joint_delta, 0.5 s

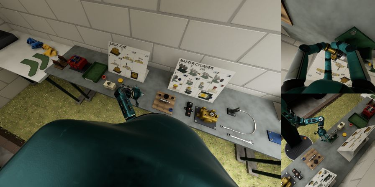R joints -51 11 91 -55 -104 -42, 461 228 74, 64 6 -77, -9 100 1, 16, tips 0 -15 151, 15 9 152, -15 9 152. Torso joints 774. Base. Camera 89 28 801, 44 21 -87, 43 -90 0

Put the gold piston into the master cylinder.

R486516479501494512485t500509496i483493491m517492491
